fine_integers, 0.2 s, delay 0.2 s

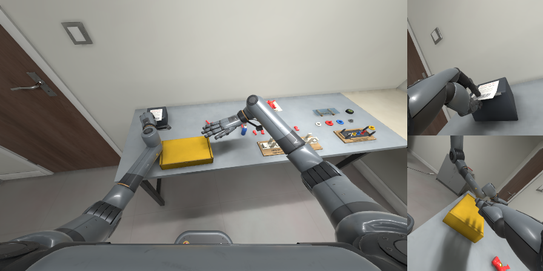R 572 -95 97, -5 24 -97, -14 96 25, 28, tips 58 103 74, 33 143 97, 6 153 102, -22 144 97. L 723 303 81, 65 11 -75, -62 -50 -60, 0, tips 17 -36 123, 24 -58 125, 6 -44 74, -13 -40 66. Base. Head 0 50. Camera 126 0 646, 64 0 -77, 0 -100 0
57221,-9535,9735,2298,-30778,-3870,2837,5774,10306,7396,3334,14298,9654,560,15286,10154,-2184,14394,9746,72269,30309,8061,-22788,12435,-7652,0,1702,-3559,12336,2449,-5819,12517,560,-4414,7422,-1310,-3996,6592,0,0,0,16,8736

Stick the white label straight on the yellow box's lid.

57264,-9512,9702,2296,-30773,-3863,2871,5787,10302,7392,3374,14309,9637,560,15301,10137,-2165,14412,9728,72253,30410,8425,-22817,12441,-7617,0,1745,-4174,12169,2373,-4913,12233,560,-4415,7011,-1312,-3999,6167,4,0,-1,21,8736
